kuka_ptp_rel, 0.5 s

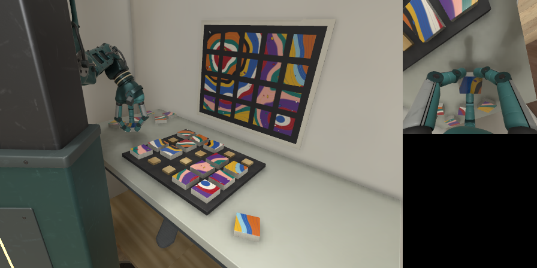R joints 0 -9 104 -40 -104 -82, 309 -68 894, 0 0 -100, 26 97 0, 42, tips 0 -17 152, 15 8 152, -46 27 153. Torso joints 842. Base. Camera -405 -261 1194, 91 -7 -41, -5 -100 6

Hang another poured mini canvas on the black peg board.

PTP_REL {A1 26.35, A2 -0.29, A3 4.07, A4 -0.66, A5 -1.73, A6 -3.76}
GRIP(26.8)
